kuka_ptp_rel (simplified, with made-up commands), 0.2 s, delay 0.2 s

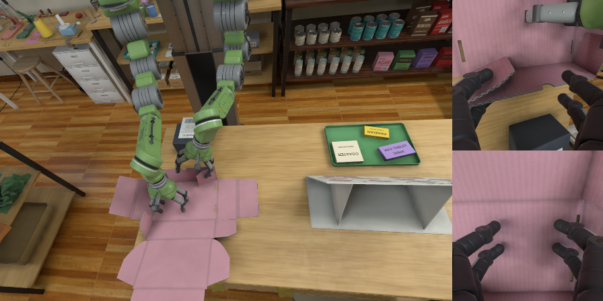R joints -15 31 43 27 35 -113 139, 666 -44 21, 18 1 -98, 5 -100 0, 70, tips 18 -43 146, 18 43 146, -18 43 146, -18 -43 146. L joints -8 -12 86 38 65 -123 149, 541 32 77, 14 -41 -90, -1 -91 41, 91, tips 18 53 147, 18 -54 147, -18 -54 147, -18 53 147. Torso joints 647. Base. Camera 956 289 829, -54 -15 -83, -5 99 -14

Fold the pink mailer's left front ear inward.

R: PTP_REL {A1 0.02, A2 0.04, A3 -0.05, A4 -0.02, A5 0.00, A6 0.03, A7 -0.03}
R: GRIP(70.4)
L: PTP_REL {A1 -0.02, A2 0.06, A3 -0.06, A4 -0.02, A5 -0.02, A6 0.02, A7 0.00}
L: GRIP(85.6)
